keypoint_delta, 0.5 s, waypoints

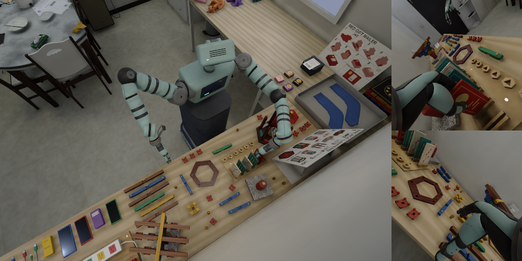R -226 1098 389, 0 100 0, 51 0 -86, 81, tips 13 -10 103, 18 89 104, 3 90 105. L 339 1142 401, 0 100 0, 87 0 50, 20, tips 12 -23 104, 18 -56 105, 4 -55 105. Base. Camera 2052, -4 90 44, 100 4 0

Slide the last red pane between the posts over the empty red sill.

R500500500 L500500500488500493513500507t500492500i500507500m500509500 B500500500
